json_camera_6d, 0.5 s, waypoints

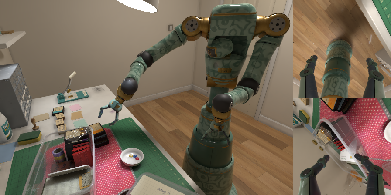R -169 93 708, -59 80 12, 80 60 -4, 44, tips 0 -28 96, 0 27 97. L 274 175 686, 3 90 43, -96 -10 27, 83, tips 0 50 96, 0 -49 97. Camera 578, -3 -90 -43
{"right": {"position": [-0.169, 0.093, 0.708], "rotation": [0.108, -0.071, 0.992, 0.802, 0.595, -0.044], "gripper": 0.044, "thumb": [0.000, -0.028, 0.096], "index": [0.000, 0.027, 0.097]}, "left": {"position": [0.274, 0.175, 0.686], "rotation": [-0.289, 0.423, -0.859, -0.957, -0.095, 0.275], "gripper": 0.083, "thumb": [0.000, 0.050, 0.096], "index": [0.000, -0.049, 0.097]}}

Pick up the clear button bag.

{"right": {"position": [-0.169, 0.093, 0.708], "rotation": [0.107, -0.071, 0.992, 0.803, 0.595, -0.044], "gripper": 0.045, "thumb": [0.000, -0.028, 0.096], "index": [0.000, 0.027, 0.097]}, "left": {"position": [0.276, 0.214, 0.705], "rotation": [-0.289, 0.424, -0.859, -0.957, -0.094, 0.276], "gripper": 0.083, "thumb": [0.000, 0.050, 0.096], "index": [0.000, -0.049, 0.097]}}
